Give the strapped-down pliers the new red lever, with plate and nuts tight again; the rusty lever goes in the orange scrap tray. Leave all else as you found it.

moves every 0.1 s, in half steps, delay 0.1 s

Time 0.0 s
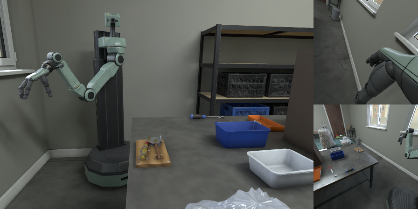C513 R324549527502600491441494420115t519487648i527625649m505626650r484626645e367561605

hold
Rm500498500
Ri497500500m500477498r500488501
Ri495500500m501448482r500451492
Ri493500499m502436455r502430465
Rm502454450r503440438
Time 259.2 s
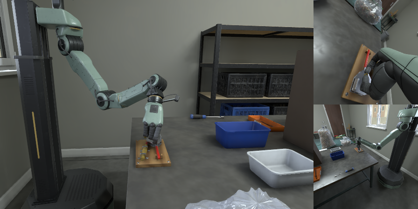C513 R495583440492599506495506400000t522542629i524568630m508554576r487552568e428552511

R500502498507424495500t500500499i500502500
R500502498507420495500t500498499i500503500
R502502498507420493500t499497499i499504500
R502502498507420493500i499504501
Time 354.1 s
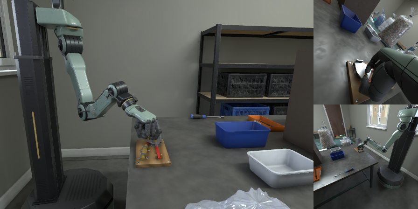C513 R489583445512599491588485454005t523538628i524572630m509554576r486552568e401569515

R502500500495426507500
R502500500493424507500i500501500m500500501r500500501
R502500500493422507500m500499503r500499503
R502500502493418507500t499500501m500499505r500498505
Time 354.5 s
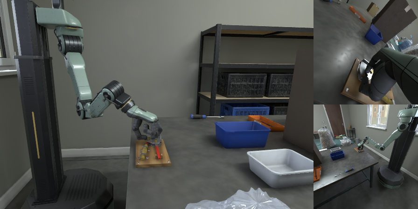C513 R489583445512599491599489508004t523539628i524572630m509554576r486552568e404563504

R502498502493416507500i499501500
R502498504491418507500
R502500504493430507500
R500500502495448505500m500500501
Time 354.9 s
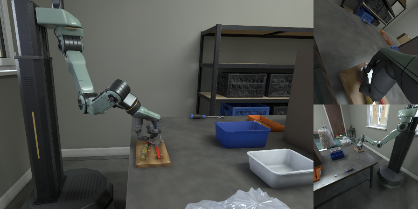C513 R490583445513599491576496565004t522539629i524573630m509553581r486550573e413551492

R500500500498472502500
R500500500
hold
hold
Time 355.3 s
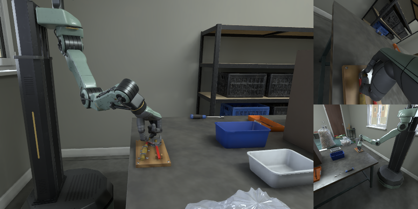C513 R490583445513599492557499582005t522539629i524573630m509553582r486550573e417544487

Rt500504500i500498501m499500508r501499507
Rt500505500i500496501
R500500500500502500500
Rt500499499i501495500
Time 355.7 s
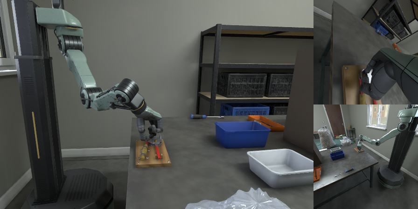C513 R490582445513599492558499582000t522542629i524571631m508552589r487549579e417544487

R500502500500502500500t500498499i501495500
R500502500500504500500i501494500
R500502500500504500500t500501500i500499500
R498502500500508500500t500505499i500498498m500500498r500500498
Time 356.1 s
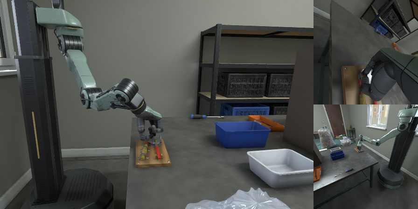C513 R490582446512599492559499580000t522540629i525566631m508552590r487549580e417545488

R498502498502526498500t501508497i501496496m500500496r500500496
R498502498505546495500t501508497i501494497
R498500498509566493500i501493497m500500496r500500496
R498500498509580493500m500500496r500500497
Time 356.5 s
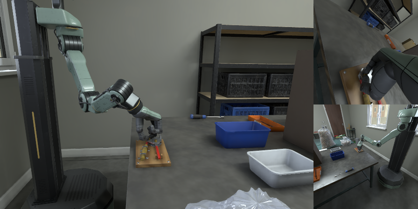C513 R490583445512599492578496562000t522543628i525567630m508553586r487549576e413550491

R498502498509582493500r500500497
R498502500509580493500m500500496r500500497
R498500500509578493500
R498500500509576493500m500500496r500501497
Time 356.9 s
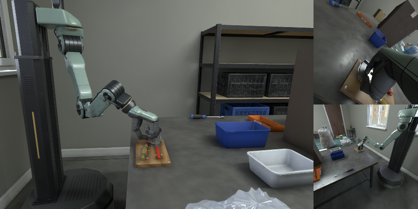C513 R490583445512599492599489505000t522543628i525567631m508553581r487549572e405562503

R498502500507572493500
R498502500507570493500m500500497r500501497
R498502500507568493500
R498502502507568495500m500501498r499501498
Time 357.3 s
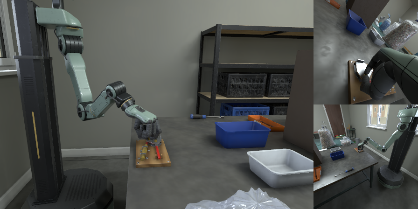C513 R489583445512599492590486458000t522543628i525567631m508553578r487550569e401569514

R498502502507568495500
R498502502507568495500
R498502502507568495500
R498502502507568495500
